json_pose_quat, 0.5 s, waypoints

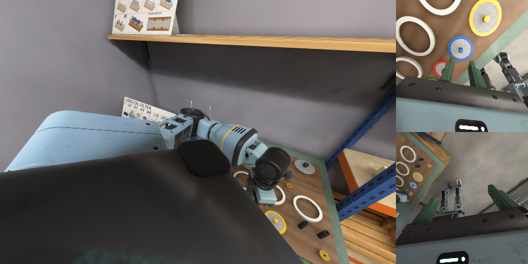R 431 -259 483, 0 -1 -100, 0 -100 1, 110. L 371 195 98, 0 -1 -100, -50 -87 1, 30. Base. Head 64 38. Camera 86 77 597, 34 71 -62, 90 -44 0
{"right": {"position": [0.431, -0.259, 0.483], "rotation": [0.003, 1.000, 0.001, 0.001], "gripper": 0.110}, "left": {"position": [0.371, 0.195, 0.098], "rotation": [0.003, 0.966, -0.258, -0.001], "gripper": 0.030}, "base": [0.000, 0.000, 0.000], "head": [1.118, 0.664]}

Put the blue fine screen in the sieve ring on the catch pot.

{"right": {"rotation": [0.000, 1.000, 0.000, 0.000]}, "left": {"position": [0.372, 0.196, 0.084], "rotation": [-0.001, 0.965, -0.263, -0.001]}, "base": [0.001, 0.000, 0.000], "head": [1.116, 0.664]}
